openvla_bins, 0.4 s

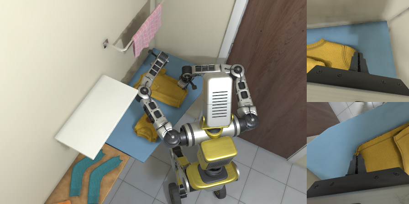R 213 -96 1829, 6 42 91, -69 68 -27, 3. L 22 -255 1882, -17 9 98, 79 -58 19, 3. Base. Camera 1554, 0 -50 -86

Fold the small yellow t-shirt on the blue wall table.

127 129 127 135 127 122 0 125 131 121 130 130 122 7 128 128 128
